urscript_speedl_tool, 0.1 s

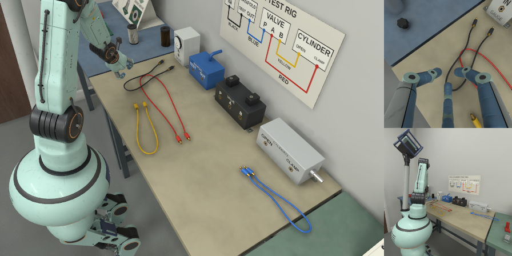R -294 816 1130, 10 81 58, 79 29 -54, 29, tips 0 -23 147, 20 11 147, -20 11 147. Base. Camera 924, 2 73 68, 100 -2 0

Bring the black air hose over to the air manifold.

speedl(in_tool([0.135, 0.067, 0.080, -0.38, 0.50, -0.37]), a=5)
rq_move(202)
set_thumb([0.000, 0.000, 0.000])
set_index([0.000, 0.000, 0.000])
set_middle([0.000, 0.000, 0.000])
set_base([0.000, 0.000, 0.00])
